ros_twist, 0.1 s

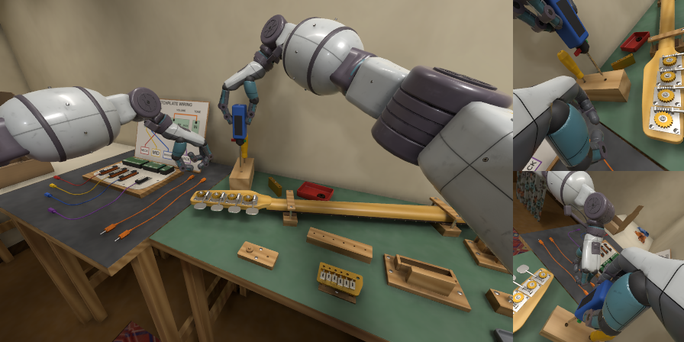R 938 48 266, 2 2 -100, 10 100 2, 35, tips 28 29 153, 30 86 155, 5 85 154. L 905 203 97, 1 -1 -100, -56 83 -1, 2, tips 24 -42 133, 27 -75 135, 9 -54 93. Base. Head -1 26. Camera 275 0 397, 90 -1 -44, -1 -100 0

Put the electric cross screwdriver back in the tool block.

right_twist: {linear: {x: 0.000, y: 0.000, z: 0.000}, angular: {x: 0.00, y: 0.00, z: 0.00}}
right_gripper: {position: 0.021}
right_thumb: {thumb_x: 0.000, thumb_y: 0.000, thumb_z: 0.000}
right_index: {index_x: 0.000, index_y: 0.000, index_z: 0.000}
right_middle: {middle_x: 0.000, middle_y: 0.000, middle_z: 0.000}
left_twist: {linear: {x: 0.000, y: 0.000, z: 0.000}, angular: {x: 0.00, y: 0.00, z: 0.00}}
left_gripper: {position: 0.002}
left_thumb: {thumb_x: 0.000, thumb_y: 0.000, thumb_z: 0.000}
left_index: {index_x: 0.000, index_y: 0.000, index_z: 0.000}
left_middle: {middle_x: 0.000, middle_y: 0.000, middle_z: 0.000}
cmd_vel: {linear: {x: 0.000, y: 0.000}, angular: {z: 0.00}}
head: {pan: 0.00, tilt: 0.00}
